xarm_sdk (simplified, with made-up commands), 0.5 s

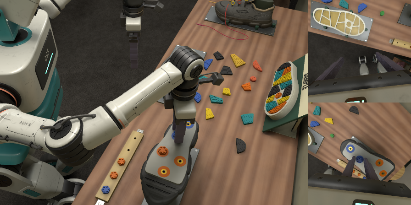R 551 -237 195, 0 1 -100, 7 -100 -1, 35. L 418 137 185, 0 0 -100, 0 -100 0, 128. Base. Camera 463 -767 897, 2 68 -74, 100 -1 2
right.set_servo_cartesian([551.5, -236.7, 195.0, -179.7, -0.1, 4.0])
right.set_gripper_position(232)
left.set_servo_cartesian([418.2, 137.4, 185.3, 180.0, 0.0, 0.0])
left.set_gripper_position(850)
base.move(0.0, 0.0, 0.0)

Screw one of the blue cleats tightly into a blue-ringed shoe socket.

right.set_servo_cartesian([551.3, -237.0, 194.8, -180.0, 0.4, 21.0])
right.set_gripper_position(106)
base.move(0.1, 0.2, 0.0)
